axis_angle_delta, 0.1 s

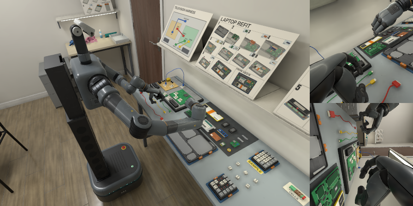R 607 -338 117, 71 30 -64, -23 96 19, 8, tips 17 29 108, 25 64 109, 6 44 75, -13 41 66. L 433 -144 90, 6 -29 -95, -98 16 -11, 11, tips 17 -27 107, 26 -66 109, 6 -44 75, -13 -41 66. Base. Camera -11 -1042 877, 33 71 -62, 89 -46 -6

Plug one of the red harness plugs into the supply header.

right position: 0.0 0.0 0.0; gripper: 0.8; thumb: -0.1 0.0 0.0; index: 0.1 0.1 0.0; middle: 0.0 0.0 0.0; ring: 0.0 0.0 0.0
left position: -0.7 -1.5 -1.3; rotation: -0.56 0.31 0.77 9.1; gripper: 1.1; thumb: 0.0 0.0 0.1; index: -0.1 0.0 0.0; middle: 0.0 0.0 0.0; ring: 0.0 0.0 0.0
base: 0.0 0.0 0.0
